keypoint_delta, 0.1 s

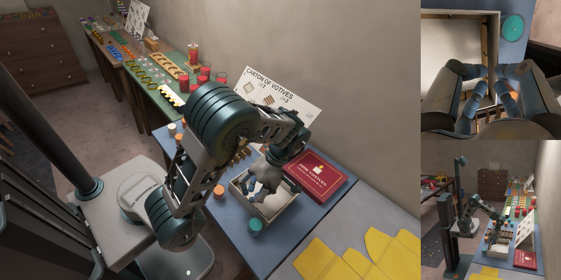R 169 601 311, -25 95 -18, -96 -22 14, 23, tips 0 -21 158, 22 0 158, 0 21 157, -21 0 158. Base. Camera 694, 3 73 68, 100 -4 0

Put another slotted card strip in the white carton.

R483481507506503513497502514t500500500i500500499m500500500r500500500 B500500500
